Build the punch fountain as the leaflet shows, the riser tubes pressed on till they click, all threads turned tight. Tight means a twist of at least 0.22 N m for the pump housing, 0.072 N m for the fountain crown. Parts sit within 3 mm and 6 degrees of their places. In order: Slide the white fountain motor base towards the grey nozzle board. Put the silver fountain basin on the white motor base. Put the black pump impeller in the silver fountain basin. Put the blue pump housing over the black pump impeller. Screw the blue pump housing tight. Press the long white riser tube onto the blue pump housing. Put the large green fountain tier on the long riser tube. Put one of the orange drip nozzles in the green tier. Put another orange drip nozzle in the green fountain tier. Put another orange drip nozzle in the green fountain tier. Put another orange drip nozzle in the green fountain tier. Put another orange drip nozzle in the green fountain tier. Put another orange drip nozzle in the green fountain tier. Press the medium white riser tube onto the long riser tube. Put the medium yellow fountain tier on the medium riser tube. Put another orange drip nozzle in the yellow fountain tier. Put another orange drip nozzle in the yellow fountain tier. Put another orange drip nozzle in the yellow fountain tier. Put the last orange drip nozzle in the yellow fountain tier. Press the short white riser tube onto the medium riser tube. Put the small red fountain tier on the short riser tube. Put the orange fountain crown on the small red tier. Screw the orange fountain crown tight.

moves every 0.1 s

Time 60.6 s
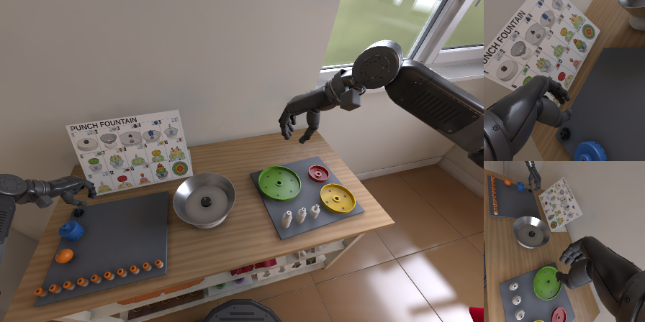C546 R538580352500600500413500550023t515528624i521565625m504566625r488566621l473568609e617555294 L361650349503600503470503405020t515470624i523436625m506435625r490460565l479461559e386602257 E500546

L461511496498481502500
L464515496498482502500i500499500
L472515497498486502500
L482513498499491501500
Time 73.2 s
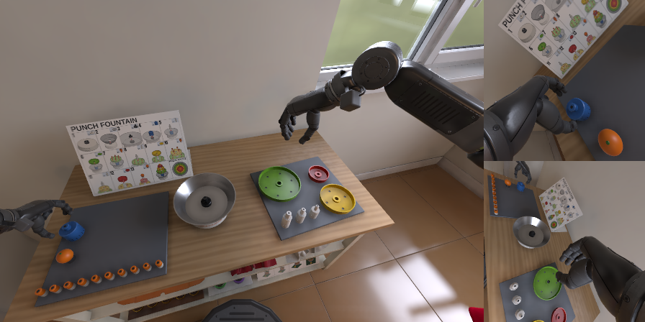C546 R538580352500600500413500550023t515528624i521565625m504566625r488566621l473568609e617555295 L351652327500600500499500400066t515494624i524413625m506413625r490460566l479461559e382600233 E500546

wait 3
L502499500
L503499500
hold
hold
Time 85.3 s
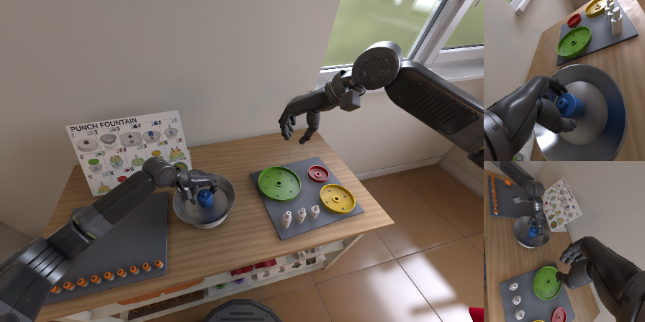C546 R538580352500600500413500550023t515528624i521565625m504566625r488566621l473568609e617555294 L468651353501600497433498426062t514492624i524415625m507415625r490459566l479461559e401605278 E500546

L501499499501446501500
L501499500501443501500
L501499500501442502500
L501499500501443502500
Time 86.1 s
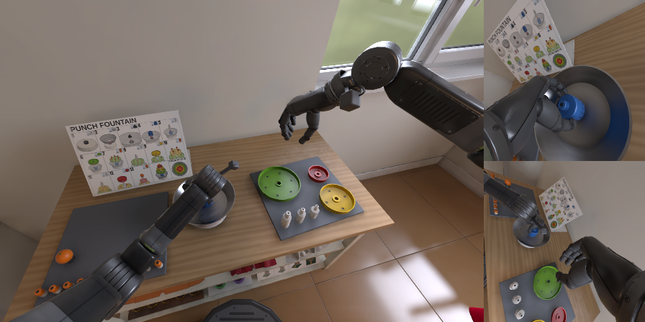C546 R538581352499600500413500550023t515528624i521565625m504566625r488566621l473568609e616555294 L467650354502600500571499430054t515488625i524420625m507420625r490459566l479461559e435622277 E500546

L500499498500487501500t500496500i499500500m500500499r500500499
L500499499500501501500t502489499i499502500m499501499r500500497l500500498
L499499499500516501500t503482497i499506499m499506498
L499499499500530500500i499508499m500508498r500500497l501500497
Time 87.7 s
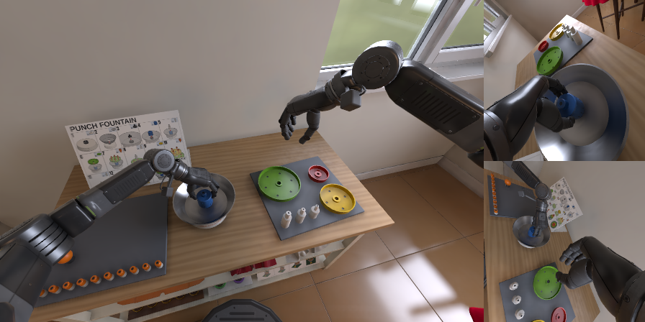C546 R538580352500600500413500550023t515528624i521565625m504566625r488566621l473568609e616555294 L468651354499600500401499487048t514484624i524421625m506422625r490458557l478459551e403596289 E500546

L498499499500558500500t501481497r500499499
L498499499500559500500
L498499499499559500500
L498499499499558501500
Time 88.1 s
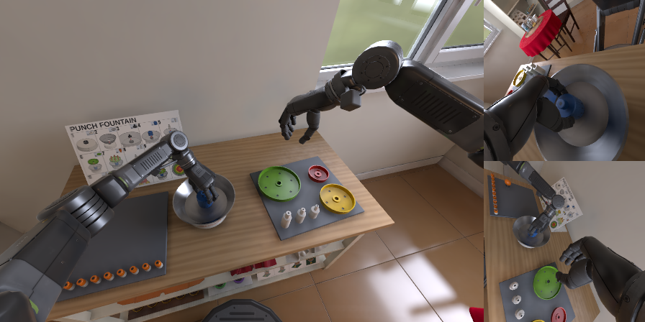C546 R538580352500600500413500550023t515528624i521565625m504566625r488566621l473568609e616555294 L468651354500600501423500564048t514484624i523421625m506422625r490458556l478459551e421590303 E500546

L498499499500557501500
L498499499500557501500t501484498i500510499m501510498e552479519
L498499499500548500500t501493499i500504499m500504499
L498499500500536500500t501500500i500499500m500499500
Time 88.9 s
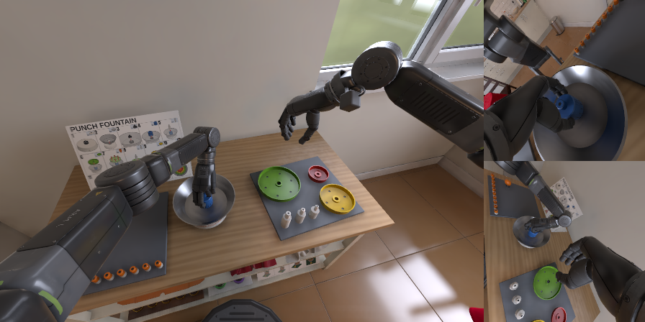C546 R538581352500600500413500550023t515528624i521565625m504566625r488566621l473568609e616555294 L467651354500600500510500599053t513487624i523419625m505418625r490458556l478459551e444582312 E500546

Lt501506500i500496500m501495500r500502503l501502503
Lt501504500r500502506l500502505
Lm501499500r500501504l500501504
Lt501500500m500501500r500500503l500500502
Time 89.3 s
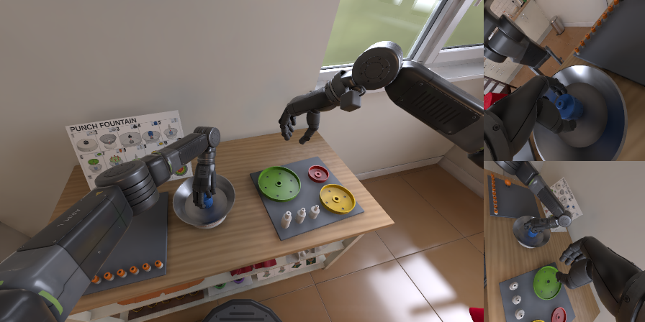C546 R538581352499600500413500550023t515528624i521565625m504566625r488566621l473568609e616555294 L467651354500600500510500600063t514492624i524415625m506414625r490459561l478461555e444582312 E500546

L500499498r500500502l501500502
Lr500500502
Lr500500502
Lr500500502l500500502
Lr500500502
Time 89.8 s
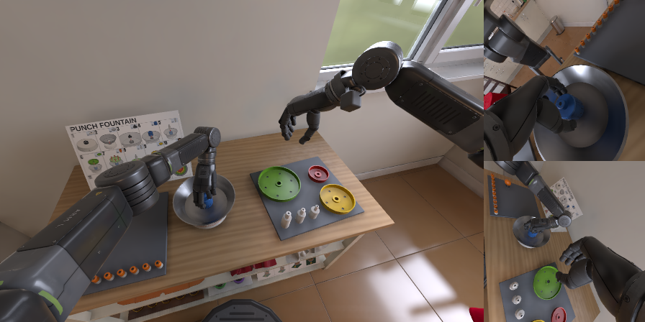C546 R538581352499600500413500550023t515528624i521565625m504566625r488566621l473568609e616555294 L468651354500600500510500600062t515492624i524415625m506415625r490459564l479461558e444582312 E500546

Lr500500502l500500502
L499499498500496500500
L500499498500485501500
L500499498500472500500
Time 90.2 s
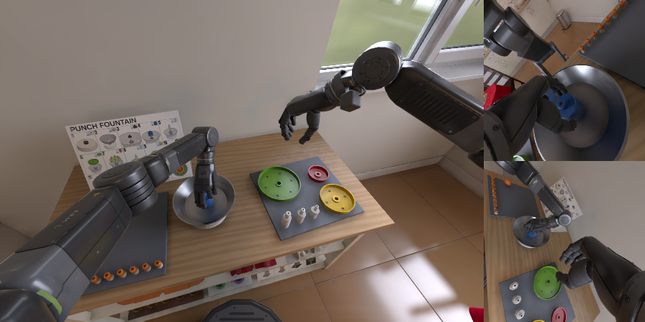C546 R538581352499600500413500550023t515528624i521565625m504566625r488566621l473568609e616555294 L468651354499600500496500600062t515492624i524415625m506415625r490459566l479461559e443583312 E500546

L499500498500457500500
L498500498500447500500e455513487
L498499499500443500500
L498498499500443499500
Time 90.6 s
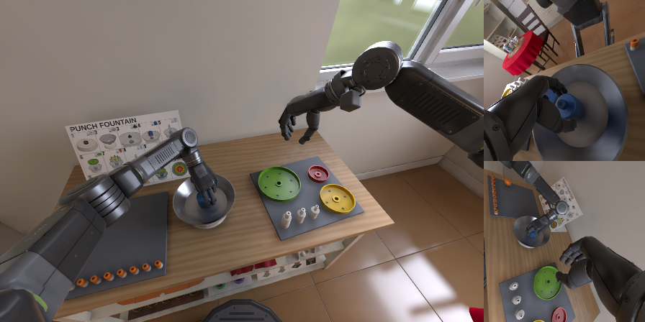C546 R538580352499600500413500550023t515528624i521565625m504566625r488566621l473568609e617555294 L468652353498600500429499570062t515492624i524415625m506415625r490459566l479461560e427588307 E500546

L499498498501442499500
L499498498501442499500e448516463
L500498498501443499500
L500499498500444499500
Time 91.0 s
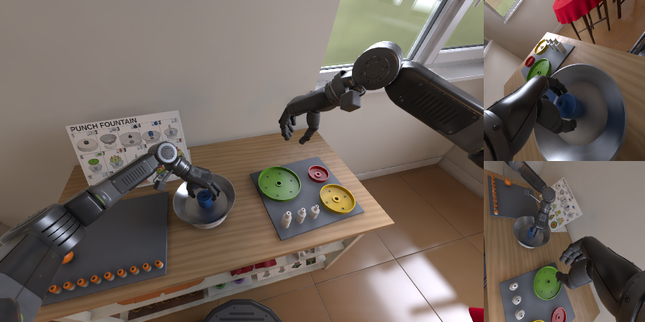C546 R538581352499600500413500550023t515528624i521565625m504566625r488566621l473568609e617555294 L468651353499600499400499495062t515492624i524415625m506415625r490459566l479461560e406595293 E500546

L501500498500445499500e473514466
L502499498501448499500e490527466
L502498499501450500500e502531469
L501498499501450500500
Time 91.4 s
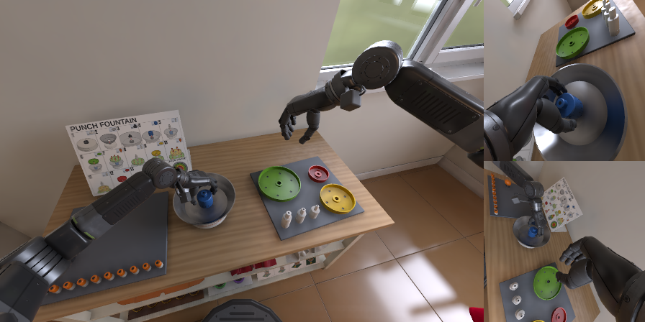C546 R538580352500600500413500550023t515528624i521565625m504566625r488566621l473568609e617555294 L468651353500600498431499428062t515492624i524415625m506415625r490459566l479461560e400604279 E500546

L501499500501449501500
L501500499501446501500
L501499500501444501500
L501498500501442501500
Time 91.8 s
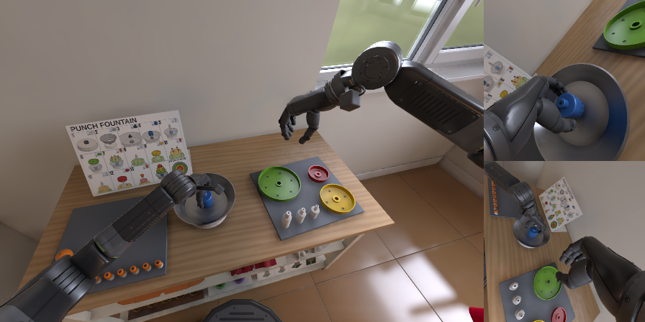C546 R538580352500600500413500550023t515528624i521565625m504566625r488566621l473568609e617555294 L468651354501600499502499400062t515492624i523415625m506415625r490459566l479461560e410615274 E500546

L501498500501442501500
L501499499500443501500t500498500i500502500m500501500
L501499498500451501500t500493500i500508500m500507500
L501499498500463502500t500488500i500512500m500512500
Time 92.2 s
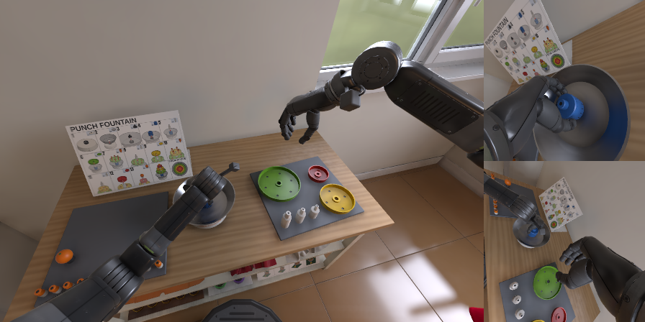C546 R538581352499600500413500550023t515528624i521565625m504566625r488566621l473568609e616555294 L468651354502600501570499428054t515488624i524419625m506419625r490459566l479461560e432622276 E500546

L500499498499477502500t500495500i500502500m500502500
L500499498t501491499i499503500m500503499r500500498l500500498
L500499498500506501500t501483497i499507499m500506497r500500497
L499499498500520500500t501482497i499509499m500509498l501500497
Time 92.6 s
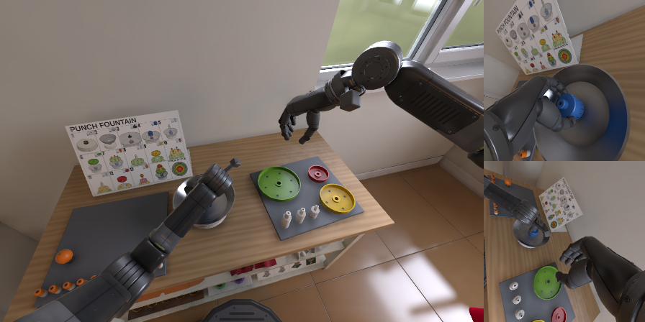C546 R538580352499600500413500550023t515528624i521565625m504566625r488566621l473568609e616555294 L468651353500600500574500433049t516484624i524420625m506420625r490459564l478461558e438622277 E500546

L499499499500536500500t501481497i499512499m500512498r500500497e462497492
L499499499500548500500t500481497r500500497l501499498
L499499499500556500500l501499498
L499499498500558500500m500510498r500500497l500500498
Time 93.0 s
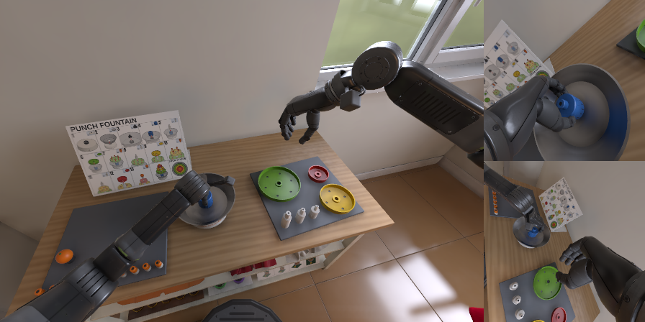C546 R538580352499600500413500550023t515528624i521565625m504566625r488566621l473568609e616555294 L468652354500600500514500401048t516484624i524421625m506421625r490459561l479460555e420620274 E500546

L499499498500558499500l500500498e448473500
L499499498500558499500
L499499498500556499500r500499497l500499498
L499499498500552499500
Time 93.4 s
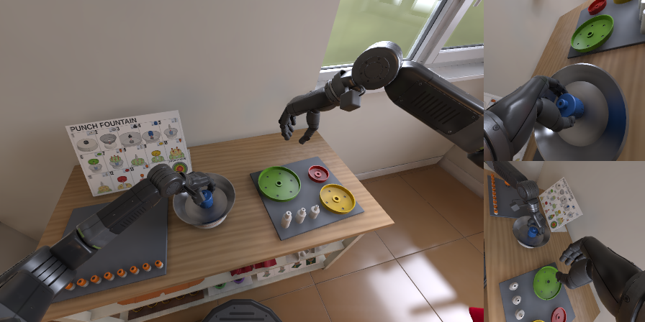C546 R538580352500600500413500550023t515528624i521565625m504566625r488566621l473568609e617555294 L468652353499600500438499421048t515484624i524421626m506420626r490459558l479459553e402608276 E500546

L500499498500549499500e487469524
L500500499499548499500r499499499l500499499e495468530
L499499499499548500500
L499499499500551500500
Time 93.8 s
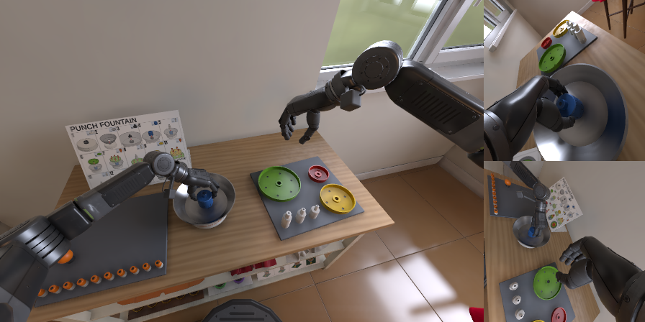C546 R538580352500600500413500550023t515528624i521565625m504566625r488566621l473568609e617555294 L468652353499600500402499480048t515484624i524421626m506420626r490458556l478458551e400596286 E500546

L499500499500555500500
L499500499500557500500
L500500499500558500500
L500499499500558500500
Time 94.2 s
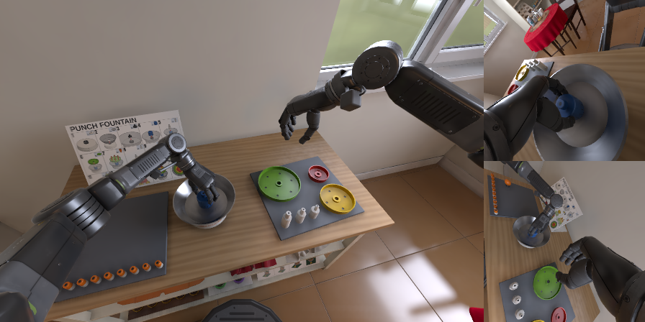C546 R538580352500600500413500550023t515528624i521565625m504566625r488566621l473568609e617555294 L468652353500600500418500557048t515484624i524421626m506421626r490458556l478458551e416592300 E500546

L500499499500558500500
L500500499500558501500
L500499499500556501500t501484498i499508499m500508498r500499499
L500499499500547501500t500494499i500503499m500503499r500499500
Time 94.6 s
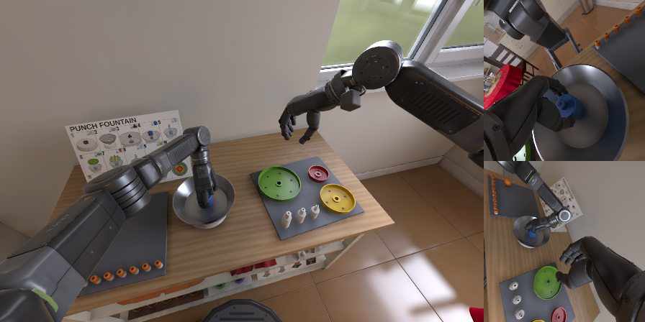C546 R538580352500600500413500550023t515528624i521565625m504566625r488566621l473568609e616555294 L468652353500600500485500599049t515485624i524421626m506421626r490458556l478458551e438585310 E500546

L500499499501536501500t499500500i500499500m500499500r500501500e525490506
L499499499501521501500t499501500i500499500m500498500r500501500
L499499499500507500500t499501500i500498500m500498500
L500499499500491500500t499502500i500498500m500498500
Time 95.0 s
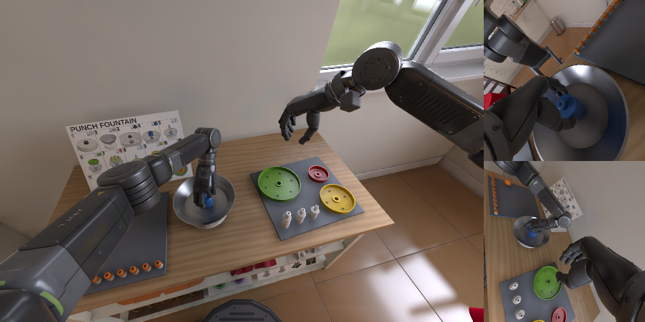C546 R538581352499600500413500550023t515528624i521565625m504566625r488566621l473568609e616555294 L468652354500600500509500600053t515487625i524419625m506419626r490458556l478458551e444582312 E500546

L500499499501477500500t499505500i500495500m500495500r500500501l500500501
L498500498501462500500m500496500r500501502l501502503
L498500498500450500500r500501506
L498499498500444500500r500501504l501503504e449516483
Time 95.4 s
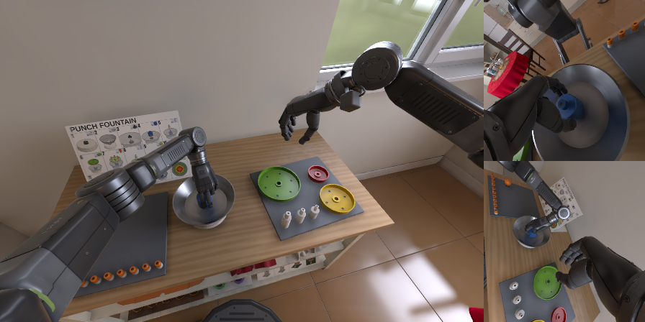C546 R538581352499600500413499550023t515528624i521565625m504566625r488566621l473568609e616555294 L468652353499600500452499588062t514491625i524415625m506415625r490460560l479460554e434586309 E500546

L498499499500443500500r500500503l500501505
L498499498500442499500r500500502
L499499498501443499500r500500502
L499499498501442499500t501500500r500500502l501500502e451513463
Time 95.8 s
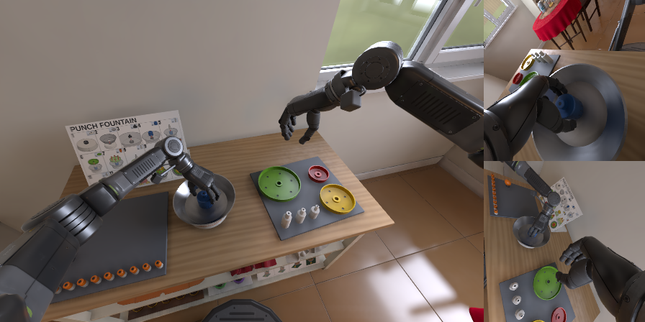C546 R538580352499600500413500550023t515528624i521565625m504566625r488566621l473568609e617555294 L468652353499600499403499524062t514492625i524415625m506415625r490460563l478461559e413594297 E500546

L500498499501442499500r500500502
L500499499501445499500r500500502
L502499498501448499500r500500502e483520467
L502499498501451499500e498531467
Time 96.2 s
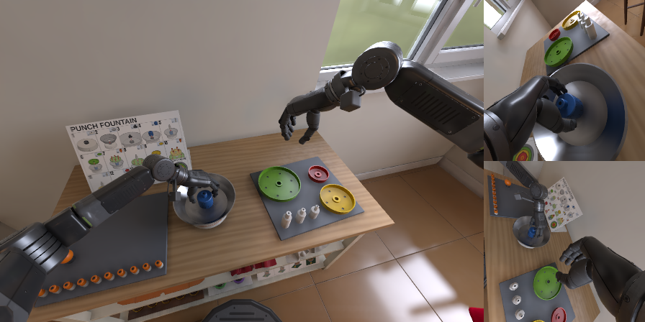C546 R538581352500600500413500550023t515528624i521565625m504566625r488566621l473568609e617555294 L468652353500600499414499449062t515492625i524415625m506415625r490460566l479461560e399598284 E500546

L501499499501451500500
L500498500501450500500e513527479
L501498500501448500500
L501499499501444501500
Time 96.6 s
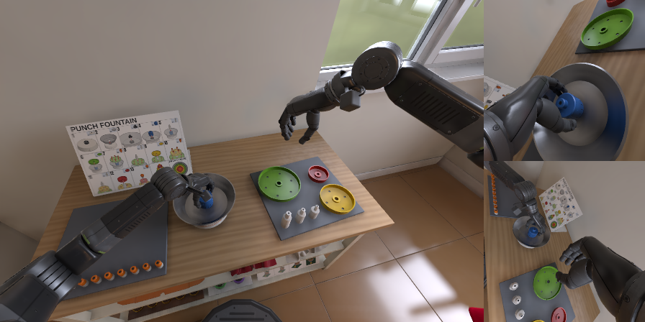C546 R538581352500600500413500550023t515528624i521565625m504566625r488566621l473568609e617555294 L468652353501600499471499404062t515492625i524415625m506415625r490460566l479461560e404610274 E500546

L501499500501442501500
L501499500501442501500
L500499500500442501500e557518509
L500498499500446501500t500497500i500504500m500504500
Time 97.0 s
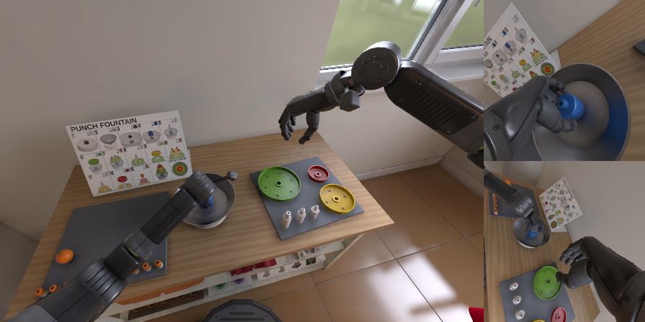C546 R538581352500600500413500550023t515528624i521565625m504566625r488566621l473568609e616555294 L468652354502600500551499414062t515492625i524415625m506415625r490460566l479461560e424621274 E500546

L500498499500456502500t500491500i500509500m500510500
L500498498500470502500t500489500i500511500m500511500
L500498499500485501500t500496500i500502500m500502500l500500499
Lt501491499i499503500m500503499r500500498l500500498
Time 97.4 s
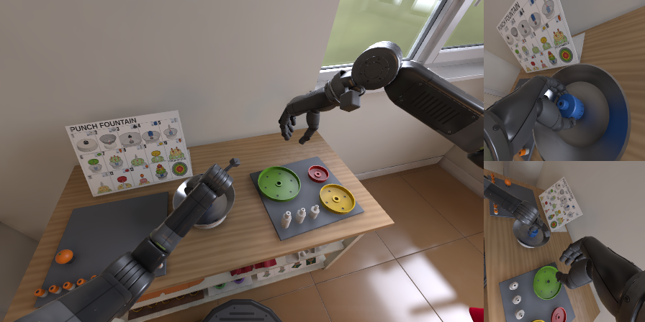C546 R538581352499600500413500550023t515528624i521565625m504566625r488566621l473568609e616555294 L468652353501600500579500438051t515486625i524421626m506420626r490460566l479461559e438622277 E500546

L500499498t502483497i499507499m500507497r500500497l500500497
Lt502481497i499509499m500509497l501500497
Lt501480496i499512498m500512497r500500497
Li499513498m499513497r500500497l501499497
L499498499500499500500
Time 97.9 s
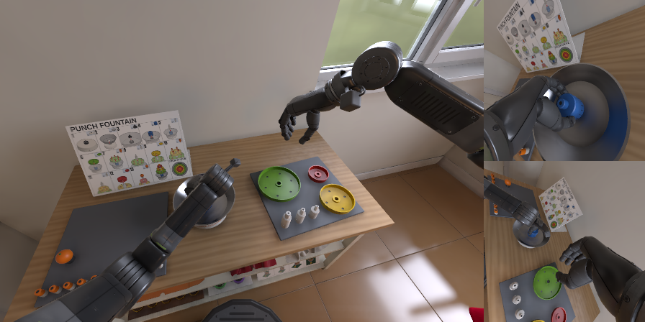C546 R538581352499600500413500550023t515528624i521565625m504566625r488566621l473568609e616555294 L468652353500600500579500438048t515484624i524421626m506421625r490460562l479461556e439622278 E500546

L499498499500500500500r500500497l500500498
L499498499500508500500m500511497l500500498
L499498499500519500500i498511498r500499497l500500498
L499498500500534500500e464497494
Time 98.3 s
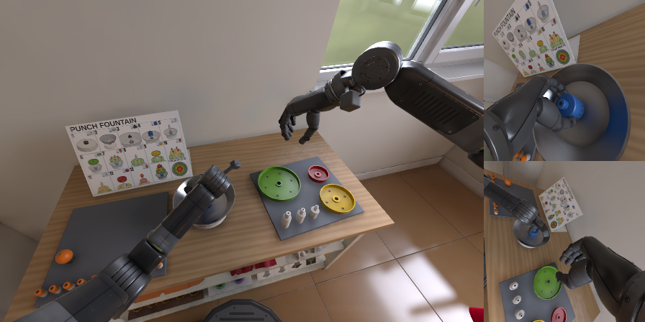C546 R538581352499600500413500550023t515528624i521565625m504566625r488566621l473568609e616555294 L468652353500600500571500429048t516485624i524422625m506421625r490460559l479460553e435622276 E500546

L499499500500548500500
L499499499500556500500m500511498r500499499l500499499
L499498498500557500500e444479494
L499498499500557499500
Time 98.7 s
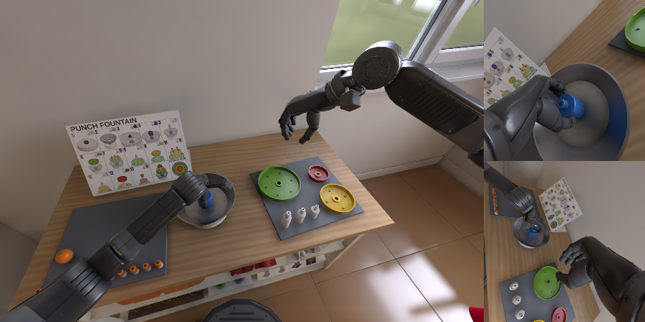C546 R538580352499600500413500550023t515528624i521565625m504566625r488566621l473568609e617555294 L468652354499600499503499400048t516485624i524422625m506421625r490459557l479460552e414617274 E500546

L499499499500557499500r499499499l500499499
L499499499500554499500
L499498499500551499500
L499498499500549499500e486469523
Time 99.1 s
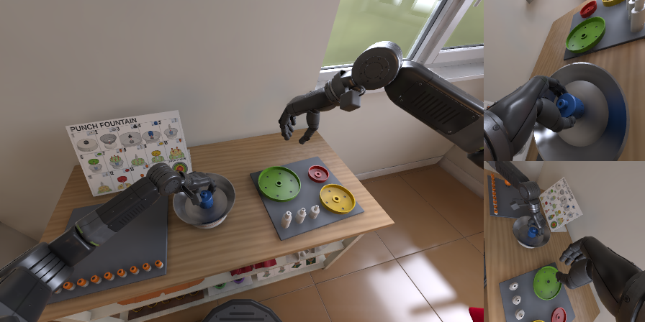C546 R538580352500600500413500550023t515528624i521565625m504566625r488566621l473568609e617555294 L468652353498600500432499427048t516485624i523422625m506422625r490458556l478459551e401605278 E500546

L499499499500548499500e493467529
L499499499499547499500
L499499500499550499500
L499499500499553499500
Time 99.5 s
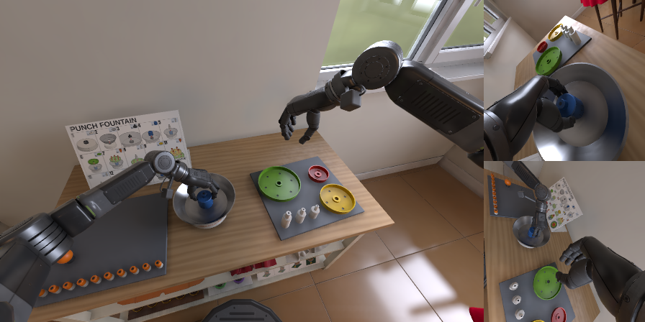C546 R538580352500600500413500550023t515528624i521565625m504566625r488566621l473568609e617555294 L468652354499600500401499488048t516485624i524422625m506421625r490458556l478459551e403595289 E500546

L499499499500555500500
L499499499500557500500
L499499500500558500500
L500499500500558500500
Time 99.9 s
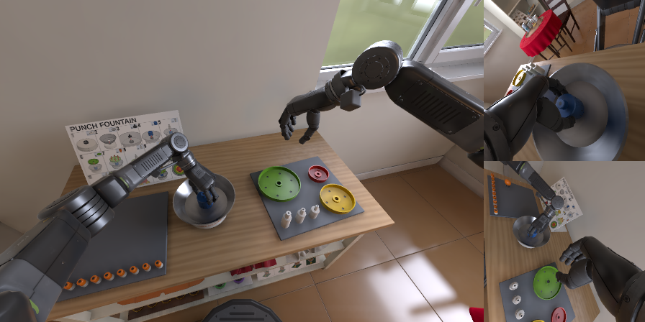C546 R538580352500600500413500550023t515528624i521565625m504566625r488566621l473568609e616555294 L468653354501600501424500564048t516484624i524422625m506421625r490458556l478459551e421590304 E500546

L500499499500557501500
L500498499500556501500t500483498i499510499m500510498r500499500
L499498499500548501500t500493499i500504500m500504499
L499498499500537501500t500501500i500499500m500499500r500501500
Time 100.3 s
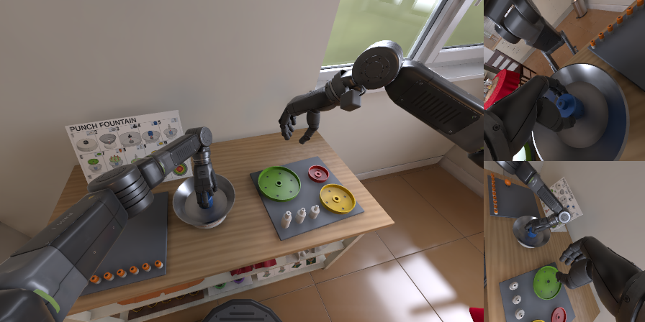C546 R538580352500600500413500550023t515528624i521565625m504566625r488566621l473568609e616555294 L468652353501600500490500599049t516485624i524422625m506421626r490457556l478459551e441584311 E500546

L499498499500522501500r500501500
Lt500501500i500498500m500498500
L499499499500493500500t500502500i500498500m500498500e500496501
L499499499500480500500t500504500i500495500m500495500l500500501
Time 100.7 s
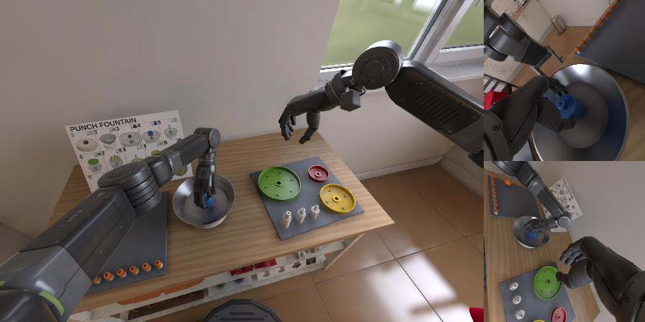C546 R538580352499600500413500550023t515528624i521565625m504566625r488566621l473568609e616555294 L468652354500600500505500600053t516487624i524419625m506419626r490458556l478459551e444583312 E500546

L499499499501466500500t499505500i500496500r500502503l500501503
L499500498501454500500t499503500r500501506
L498500498500448500500r500501505l501502506
L498499498500446499500l501500504e448517479
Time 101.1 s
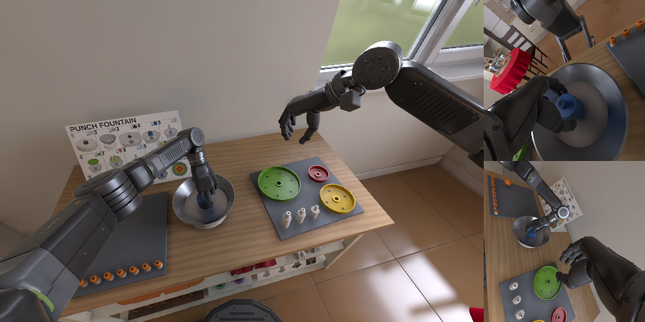C546 R538580352499600500413500550023t515528624i521565625m504566625r488566621l473568609e616555294 L468653354499600500448499586061t515491624i524415625m506415626r490460561l478460554e431587308 E500546

L499499498500446499500r500500502l500500503
L499498498500445499500r500500502l500500502
L500499499501446499500r500500502
L500499499501446499500r500500502e456510466
